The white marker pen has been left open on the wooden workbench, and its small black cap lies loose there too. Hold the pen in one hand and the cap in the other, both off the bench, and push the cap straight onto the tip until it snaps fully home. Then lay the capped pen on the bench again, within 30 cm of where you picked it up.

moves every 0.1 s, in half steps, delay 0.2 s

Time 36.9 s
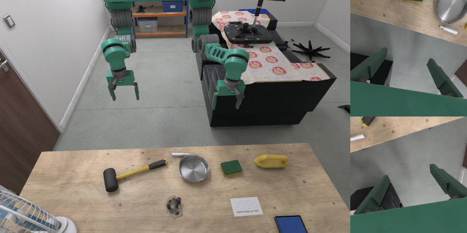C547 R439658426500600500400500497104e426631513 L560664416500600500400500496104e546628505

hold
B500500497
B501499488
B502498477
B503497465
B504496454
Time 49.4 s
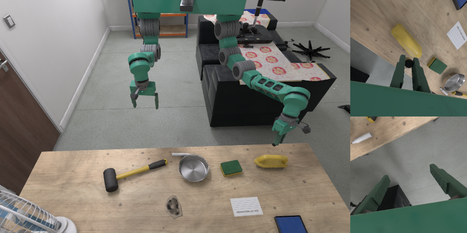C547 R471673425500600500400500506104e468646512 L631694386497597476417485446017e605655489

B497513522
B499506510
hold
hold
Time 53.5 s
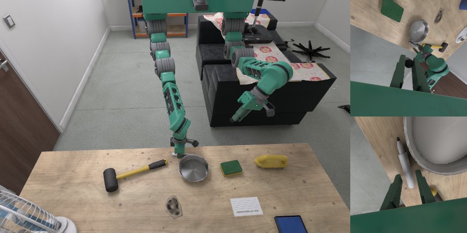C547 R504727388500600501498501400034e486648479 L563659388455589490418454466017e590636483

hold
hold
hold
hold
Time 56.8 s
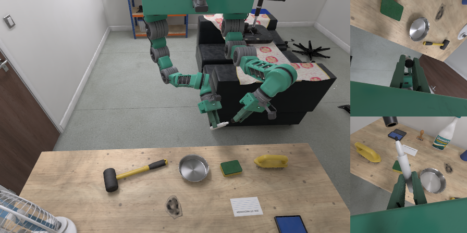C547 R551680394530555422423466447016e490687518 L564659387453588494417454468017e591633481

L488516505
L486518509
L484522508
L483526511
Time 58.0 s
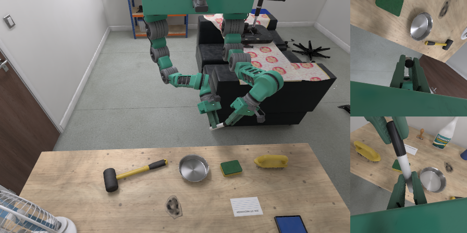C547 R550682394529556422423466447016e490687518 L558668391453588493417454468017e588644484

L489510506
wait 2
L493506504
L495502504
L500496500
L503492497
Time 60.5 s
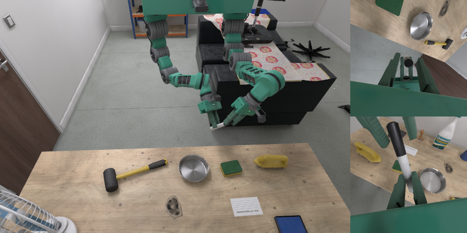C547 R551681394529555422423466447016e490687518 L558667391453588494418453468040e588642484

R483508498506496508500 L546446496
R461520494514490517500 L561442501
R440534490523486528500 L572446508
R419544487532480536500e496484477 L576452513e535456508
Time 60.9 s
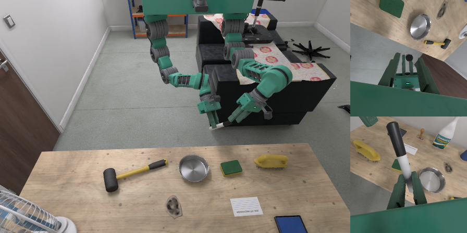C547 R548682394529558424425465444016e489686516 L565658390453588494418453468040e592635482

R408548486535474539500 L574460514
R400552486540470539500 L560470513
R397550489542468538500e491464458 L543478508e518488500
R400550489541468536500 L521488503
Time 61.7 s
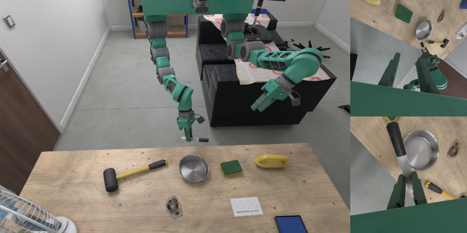C547 R515700389513593466467472410016e485672497 L584647393453588494418453468040e600627484

R460586505532472517500
R478586505522480511500
R493580504511490507500
R498566501504496502500
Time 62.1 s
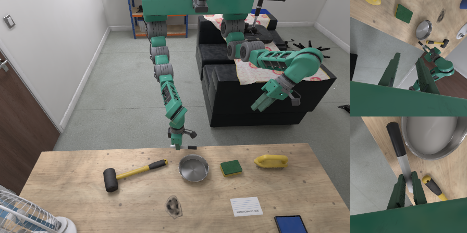C547 R502714389503600495492495400016e483659485 L584647393453588494418453468040e600627484

R501548502
R502526499
R500516500
Re502480496
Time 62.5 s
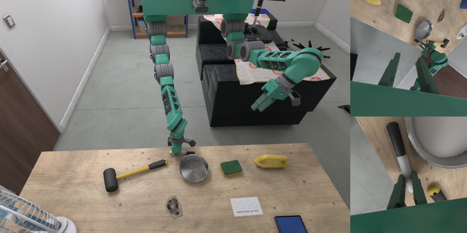C547 R501728389500600501497501400016e484658482 L584647394453588494418453468040e600627484

R500502500
hold
hold
R500500500500500500514
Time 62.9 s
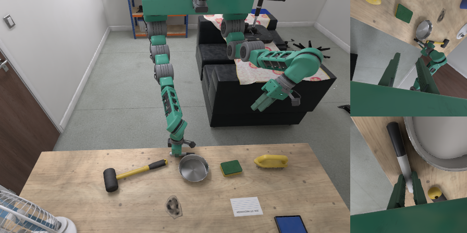C547 R501730389500600500496500400016e484658482 L584647393453588494418453468040e600627484

hold
hold
hold
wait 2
R500498500
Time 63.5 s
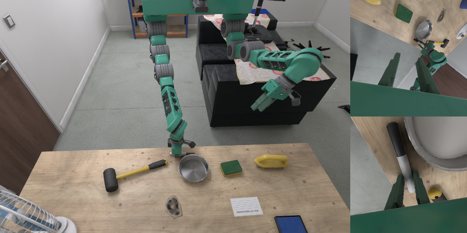C547 R501730389500600500496500400027e484658482 L584647393453588494418453468040e600627484

R500486500
R500472500
R500450500
R498432504500500500532
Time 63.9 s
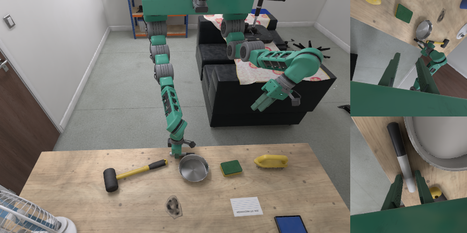C547 R501729389500600500497500400031e484658482 L584647393453588494418453468040e600627484

R495416512
R488414523
R481414537501500502500
R478420542
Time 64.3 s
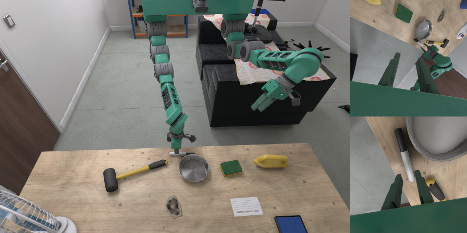C547 R501716390500600500497500400031e483657483 L584647393453588494418453468040e600627484

R481438539
R486458527
R492480515
hold
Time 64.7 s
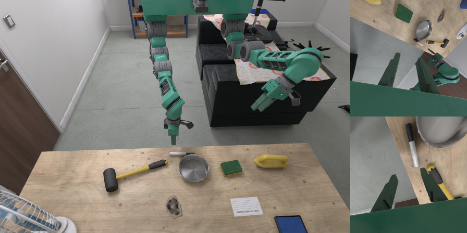C547 R497701397500600499497499400061e481657489 L584647394453588494418453468040e600627484

hold
hold
hold
hold
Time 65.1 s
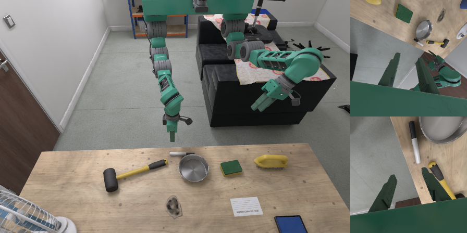C547 R496698399500600500497500400063e481657490 L584647393453588494418453468040e600627484

hold
hold
hold
hold
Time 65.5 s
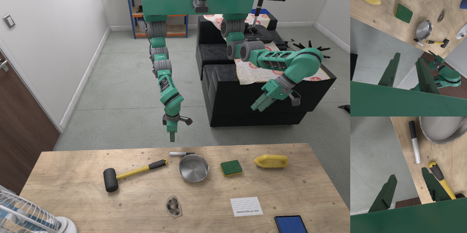C547 R496698399500600500497500400063e481657490 L584647393453588494418453468040e600627484

hold
hold
hold
hold
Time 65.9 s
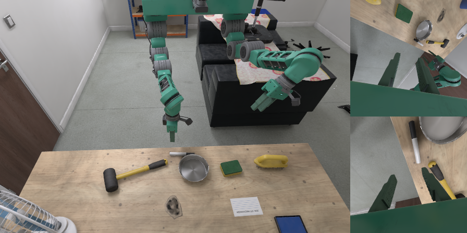C547 R496698399500600500497500400063e481657490 L584647393453588494418453468040e600627484

done
